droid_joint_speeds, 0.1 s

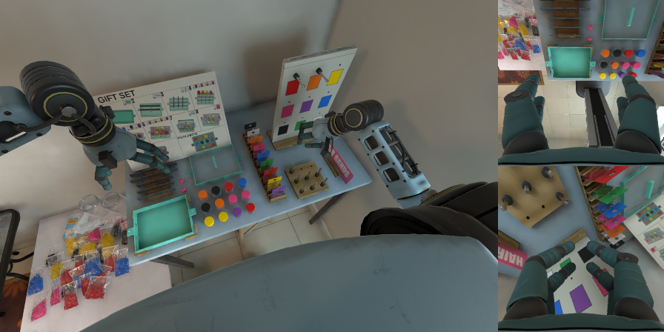R joints -11 37 12 114 51 -76 -56, 455 -341 176, 44 24 -86, 37 83 42, 16, tips 18 -16 131, 19 16 131, -19 16 131, -19 -16 131. L joints 89 49 -88 117 -90 91 -22, 414 155 312, 0 0 -100, 0 -100 0, 112, tips 19 66 131, 19 -66 131, -19 -66 131, -19 66 131. Torso joints 781. Base. Camera 116 -22 724, 47 -16 -87, -32 -95 0

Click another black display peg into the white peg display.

[0.83, -0.16, -1.00, -0.70, -0.50, -0.76, 0.41, 0.86, 0.000, 0.000, 0.000, 0.000, 0.000, 0.000, 0.000, 0.000, 0.000, 0.000, 0.000, 0.000, 0.00, 0.00, 0.00, 0.01, 0.00, 0.00, 0.01, 0.00, 0.000, 0.000, 0.000, 0.000, 0.000, 0.000, 0.000, 0.000, 0.000, 0.000, 0.000, 0.000, 0.001, 0.000, 0.000, 0.00]
